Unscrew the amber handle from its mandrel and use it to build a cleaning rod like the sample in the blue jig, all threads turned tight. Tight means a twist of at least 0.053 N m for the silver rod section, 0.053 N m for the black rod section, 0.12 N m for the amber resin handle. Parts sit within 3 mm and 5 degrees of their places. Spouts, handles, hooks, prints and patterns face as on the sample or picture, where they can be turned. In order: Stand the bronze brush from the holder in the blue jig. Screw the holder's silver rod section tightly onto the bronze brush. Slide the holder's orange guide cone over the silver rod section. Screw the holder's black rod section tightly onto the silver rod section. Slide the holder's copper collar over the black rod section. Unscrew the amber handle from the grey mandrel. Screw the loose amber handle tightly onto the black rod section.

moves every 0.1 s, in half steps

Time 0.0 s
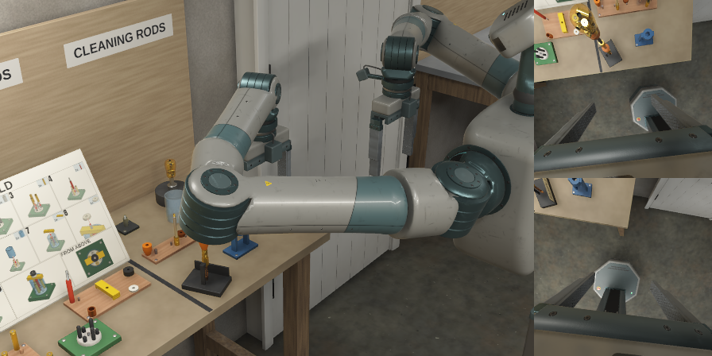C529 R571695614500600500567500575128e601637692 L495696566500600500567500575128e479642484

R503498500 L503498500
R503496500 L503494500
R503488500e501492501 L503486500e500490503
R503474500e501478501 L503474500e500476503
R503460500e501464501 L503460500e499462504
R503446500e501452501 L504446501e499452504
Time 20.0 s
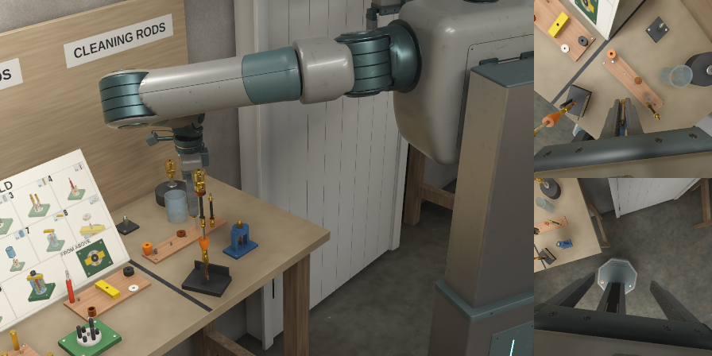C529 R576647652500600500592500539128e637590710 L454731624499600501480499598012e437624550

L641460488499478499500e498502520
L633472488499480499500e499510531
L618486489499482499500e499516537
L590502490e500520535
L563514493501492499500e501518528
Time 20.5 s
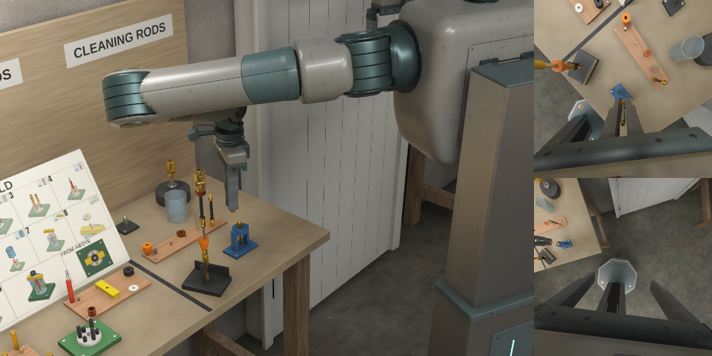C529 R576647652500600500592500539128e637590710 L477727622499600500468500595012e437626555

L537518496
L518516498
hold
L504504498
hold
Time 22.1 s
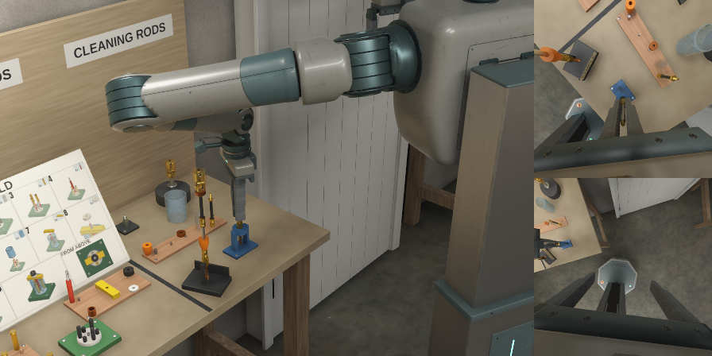C529 R576647652500600500592500539128e637590710 L480734621500600500467500594012e437630558

L503500500500538500500
L503500500500578500500
L503500500500616500500e499490516
L503500500500636500500
L503500500500648500500
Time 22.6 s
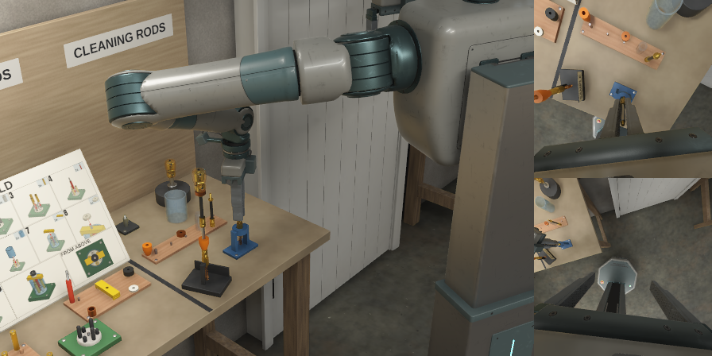C529 R576647652500600500592500539128e637590710 L480734621500600500526500596012e437629559

L503500500500652500500e498484517
L504500498500654500500
L504500498500654500500
L504500498500654500500
L504500498500654500500e499486518
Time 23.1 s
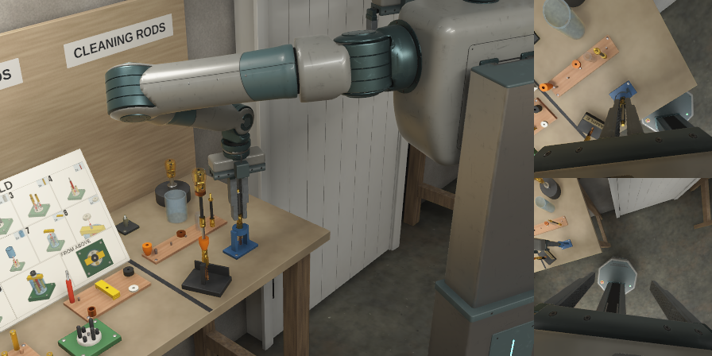C529 R576647652500600500592500539128e637590710 L480734622500600500593500536012e437626561

L504500498500654500500
L504500498500654500500
L504500498500654500500e500482521
L504500498500654500500
L504500498500654500500
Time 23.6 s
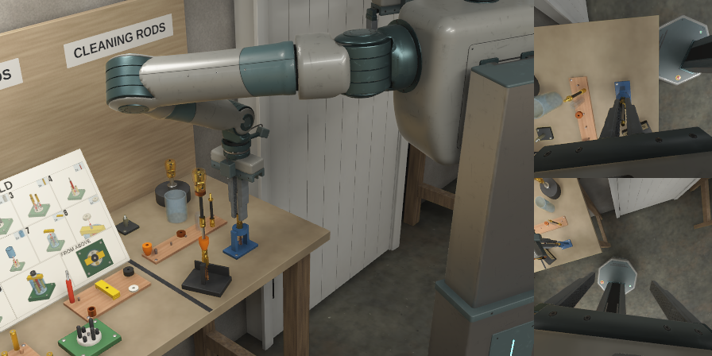C529 R576647652500600500592500539128e637590710 L480734622500600500578500437012e436623564

L504500498500654500500e498478520
L503500497500654500500
L503500497500654500500
L503500497500654500500e500474524
L501500499500654500500
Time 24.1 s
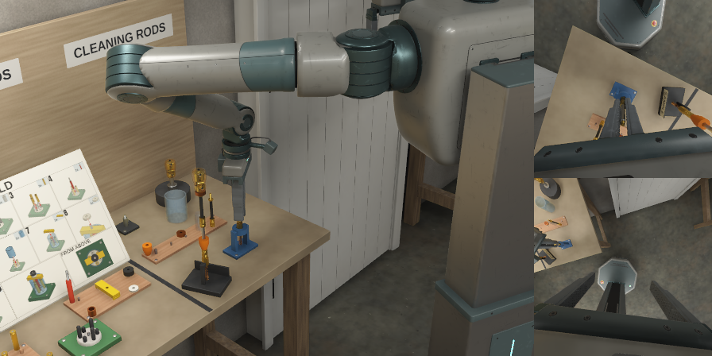C529 R576647652500600500592500539128e637590710 L480734621500600500474500403012e436619567

L501500499500652500500
L501500499500652500500e501468534
L501500499500652500500
L503500500500654500500
L503500500500654500500
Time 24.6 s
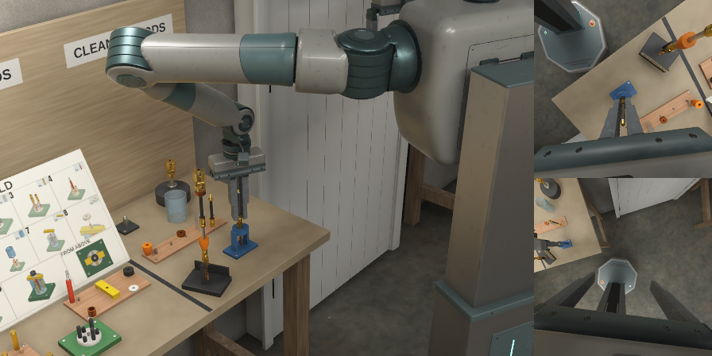C529 R576647652500600500592500539128e637590710 L480734621500600500407500463012e437612573

L503500500500650500500e506478532
L503500500500630500500e500496508
L503500500500604500510e498512493
L503500500500566500500
hold
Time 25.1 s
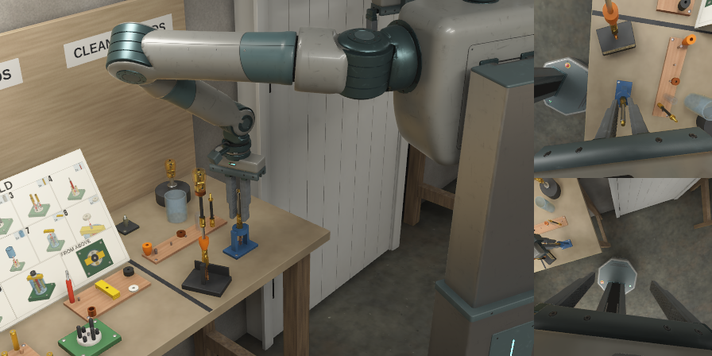C529 R576647652500600500592500539128e637590710 L480735621500600500411500546022e437611575

hold
hold
hold
hold
hold
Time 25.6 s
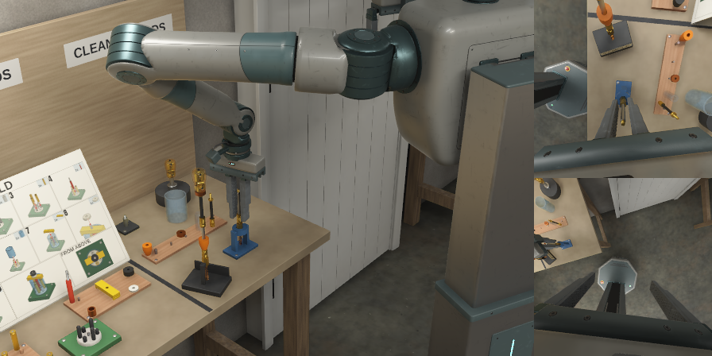C529 R576647652500600500592500539128e637590710 L480735621500600500413500549022e437612574

Re503504503 L503498500501470499500e497528473
L503498500501436499500e495550449
L503498497500398500500e496566439
L500498497501374501500
L500496497501358501500
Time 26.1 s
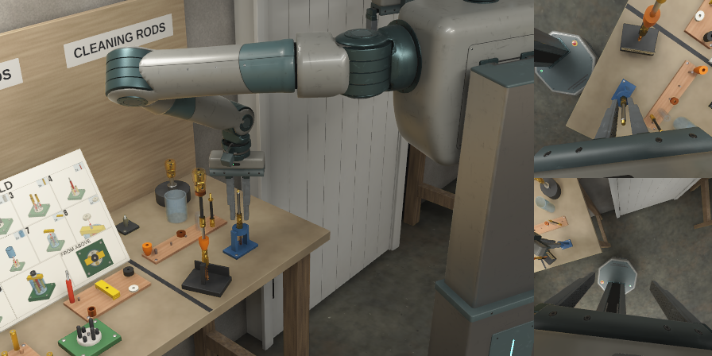C529 R576647652500600500592500539128e637590710 L480735621500600500400500506022e436620566

L501498499501352501500
L503496500500348500500
L503498500500348500500
L501498499500346500500
L501498499500348500500e501514493
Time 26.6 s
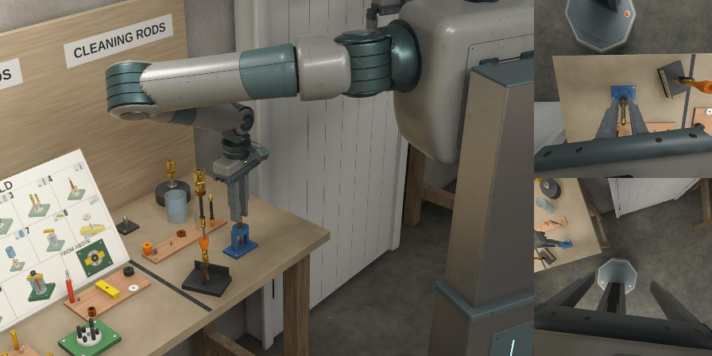C529 R576647652500600500592500539128e637590710 L480735621500600500452500412022e437625562

L501498499500348500500
L503498500500348500500
L504498498500346500500
L504498498500346500500e503514494
L503498497500346500500
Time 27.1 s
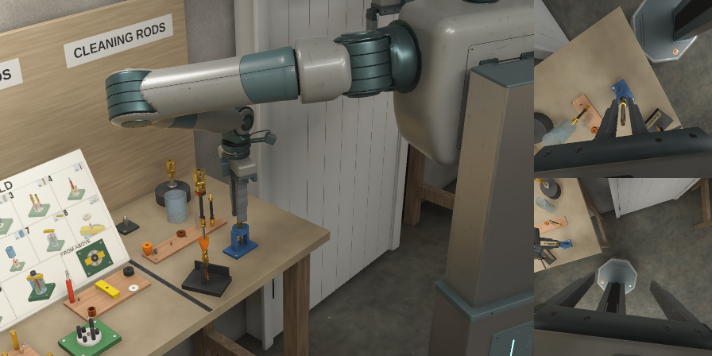C529 R576647652500600500592500539128e637590710 L480735621500600500551500414022e437628559

L501498499500348500500
L501498499500348500500
L501498499500348500500e503512497
L503498500500348500500
L503496500500348500500
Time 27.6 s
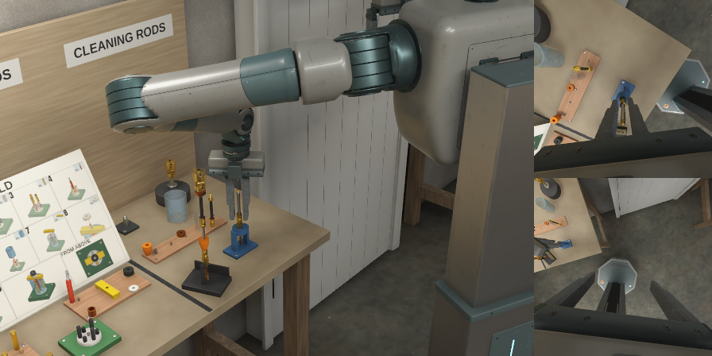C529 R576647652500600500592500539128e637590710 L480735621500600500600500501022e437630558

L503496500500346500500
L503498497500346500500e503512497
L504498498500346500500
L503498500500348500500
L503498500500348500500
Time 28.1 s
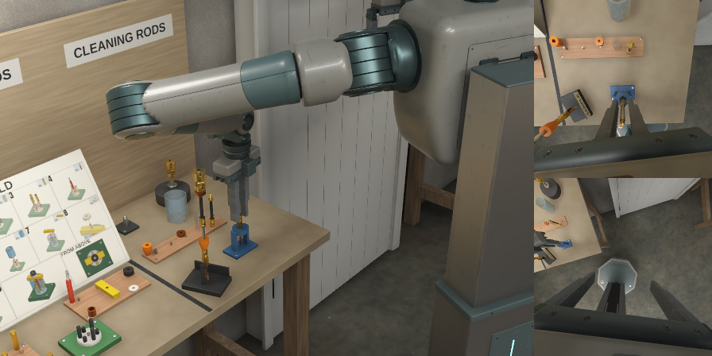C529 R576647652500600500592500539128e637590710 L480734621500600500550500587022e438633556

L503498500500348500500
L503498500500348500500e501510496
L503498500500350500500
L501498499500370500500
L501498499501396501500
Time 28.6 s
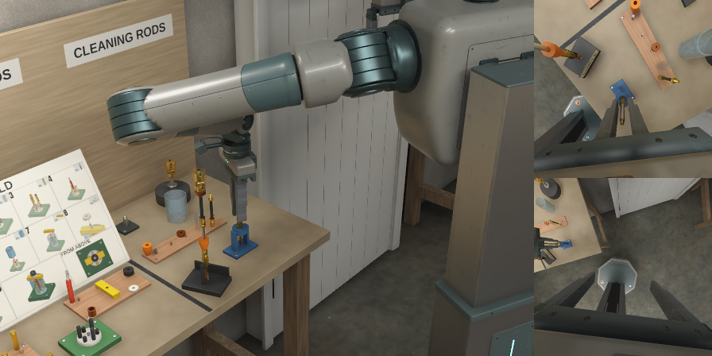C529 R576647652500600500592500539128e637590710 L480734622500600500455500589022e438635555

L503498497501434501500
hold
L504496498500486500500
L503498500500496500487
hold
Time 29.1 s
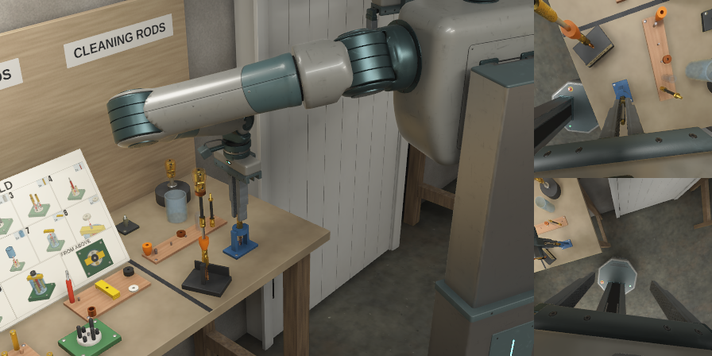C529 R576647652500600500592500539128e637590710 L480734621500600500437500578012e439636554

hold
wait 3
L503498500500522500500
L503498500500548500500
L503498500500584500500e498492509
L503498500500614500500
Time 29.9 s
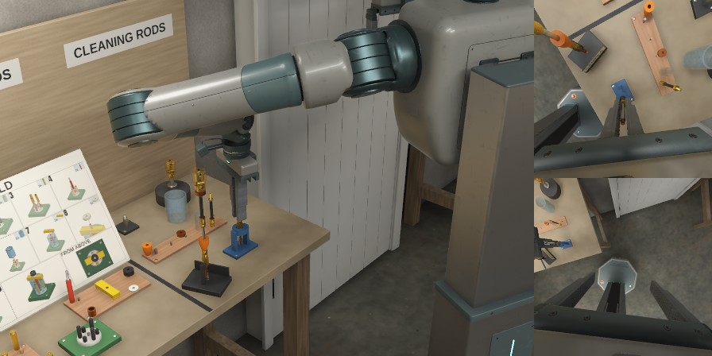C529 R576647652500600500592500539128e637590710 L480734621500600500455500589012e438636555

L503498500500634500500
L503498500500642500500e496486510
L503498500500646500500
L503498500500646500500
L503498500500648500500
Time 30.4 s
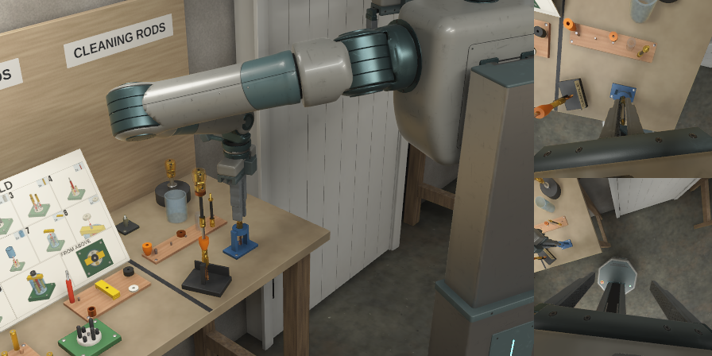C529 R576647652500600500592500539128e637590710 L480734621500600500536500593012e438633556

L503498500500648500500e496488510
L503498500501648499500
L503498500501648499500
L503498500501648499500e499488513
L503498500501648501500
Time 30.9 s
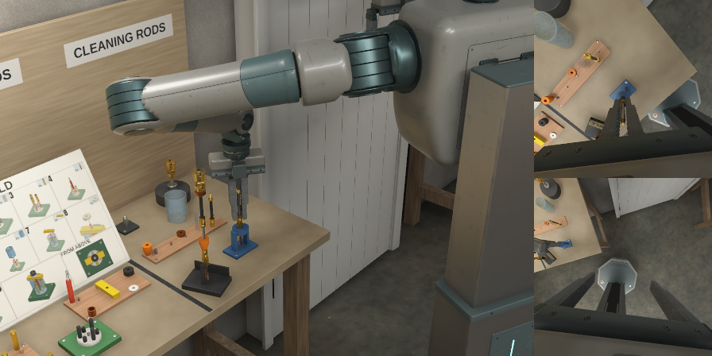C529 R576647652500600500592500539128e637590710 L480734621500600499600500509012e437631558

L503498500501648501500
L503498500501648501500e498486511
L503498500500648500500
L503498500500648500500
L503498500500648500500
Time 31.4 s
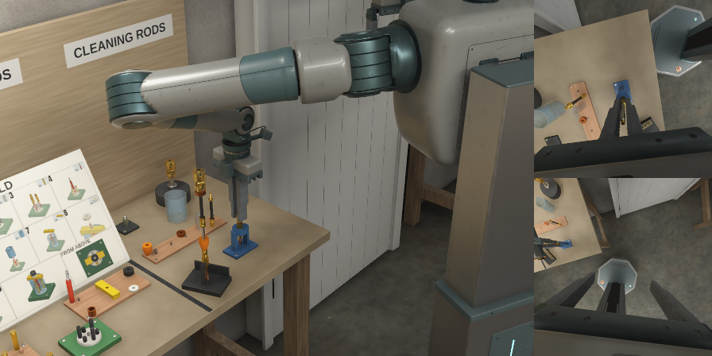C529 R576647652500600500592500539128e637590710 L480734621499600500561500420012e437628560

L503498500501648499500e499484513
L503498500501648499500
L503498500500648500500
L503498500500648500500
L503498500500648500500e498482517
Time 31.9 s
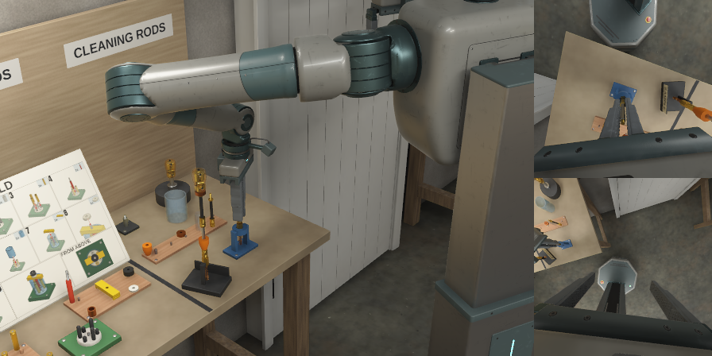C529 R576647652500600500592500539128e637590710 L480735621500600500465500406012e437626562

L503498500500648500500
L504498498500648500500
L504498498500646500500
L503498500500646500500e498482514
L503498500500648500500
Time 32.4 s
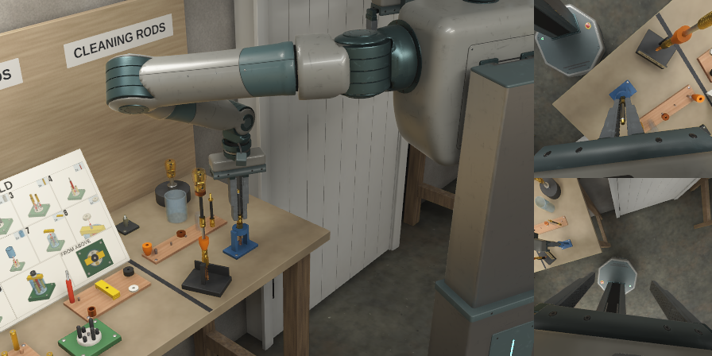C529 R576647652500600500592500539128e637590710 L480735621499600500402499479012e436622564

L503498500500644500500
L503498500500626500500e499480518
L503498500500600500510
L503498500500564500500
L501498499500534500500
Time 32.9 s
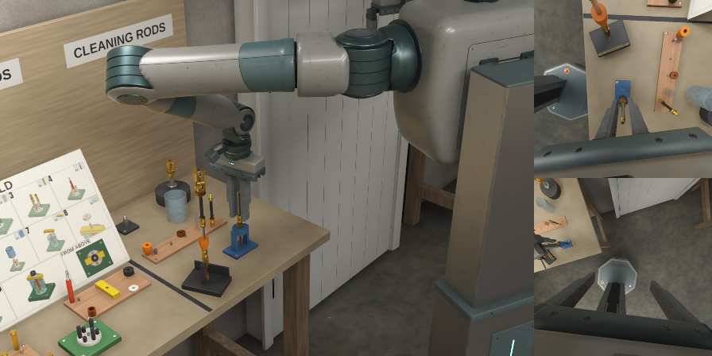C529 R576647652500600500592500539128e637590710 L480735622500600500417500556022e436619567

hold
hold
hold
hold
L504498498500478500500
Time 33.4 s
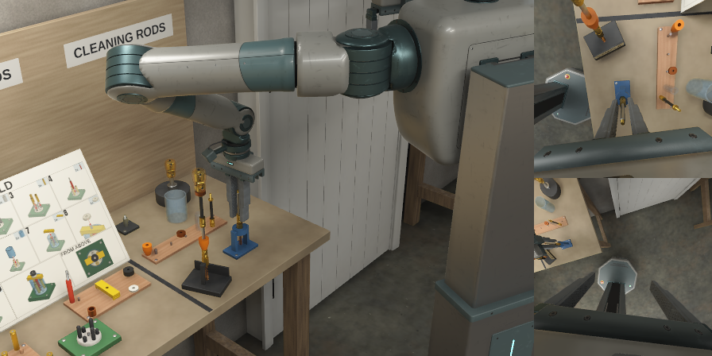C529 R576647652500600500592500539128e637590710 L480735622500600500421500561022e436619567

L504498498500450500500
L504498498500414500500
L503498497500386500500e500530476
L501498499500366500500
L501498499500358500500
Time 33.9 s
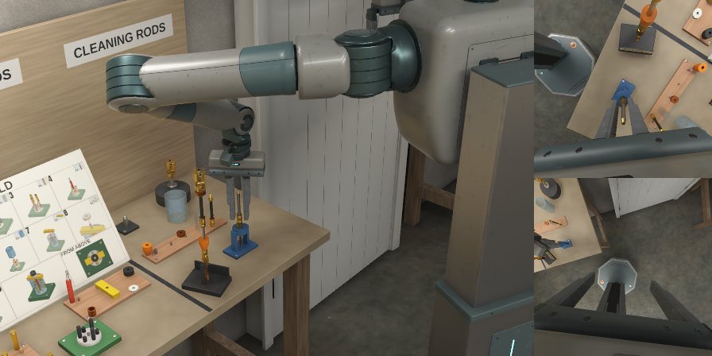C529 R576647652500600500592500539128e637590710 L480735621500600500400500500022e436623564

L501498499500354500500
L501498499501352501500
L503498500501352501500e501514493
L503498500500352500500
L503498500500352500500
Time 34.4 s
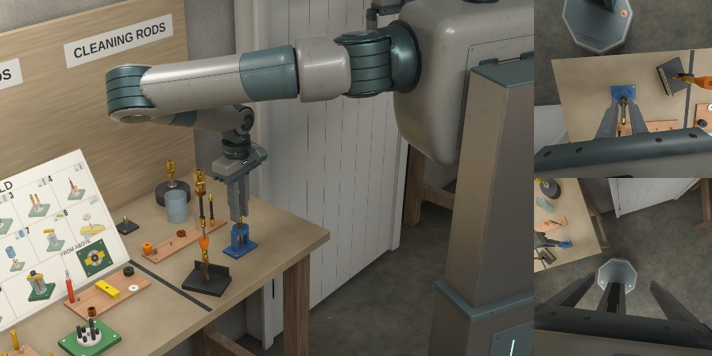C529 R576647652500600500592500539128e637590710 L480735622500600500447500415022e437626561

L501498499500352500500
L501498499500352500500
L503498497500352500500e503512494
L503498497500350500500
L503498500500350500500
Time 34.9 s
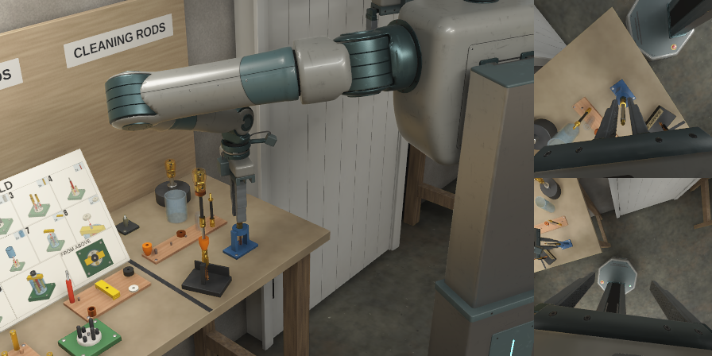C529 R576647652500600500592500539128e637590710 L480735621500600500544500410022e437629559

L503498500500352500500
L503498500500352500500
L503498500500352500500e501510499
L503498497500352500500
L503498500500352500500
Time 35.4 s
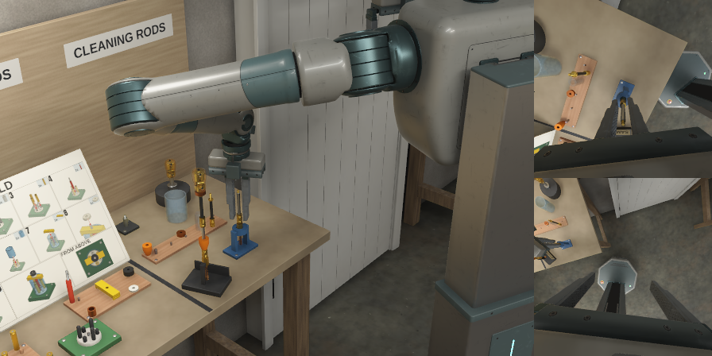C529 R576647652500600500592500539128e637590710 L480735622500600500599500490022e438632557

L504498498500352500500
L503498500500352500500
L501498499500352500500e503510500
L501498499500352500500
L501498499500352500500
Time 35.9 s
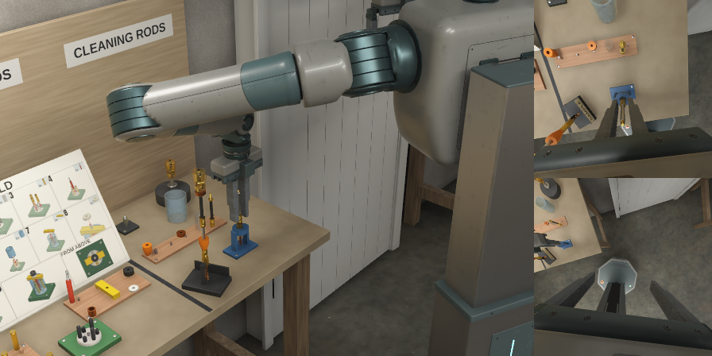C529 R576647652500600500592500539128e637590710 L480735622500600500562500579022e438634556

L504498498500350500500
L504498498500350500500
L504498498500352500500e503510500
L501498499500356500500
L503496500501374501500
